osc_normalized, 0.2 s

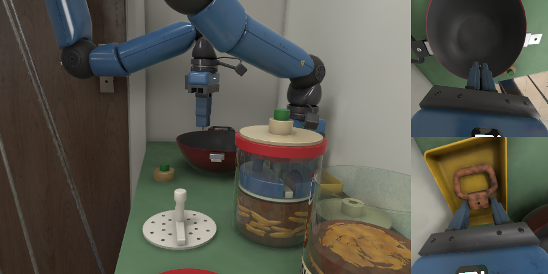R 627 -57 23, 0 0 -100, -99 17 0, 50. L 435 81 116, 0 0 -100, -57 -82 0, 8. Base. Camera 239 -651 252, 26 94 -23, 96 -26 3

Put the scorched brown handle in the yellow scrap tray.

[0.002, 0.000, 0.085, 0.001, 0.000, -0.007, -0.07, 0.000, 0.000, 0.000, 0.000, 0.000, 0.000, 0.89, 0.000, 0.000, 0.000]
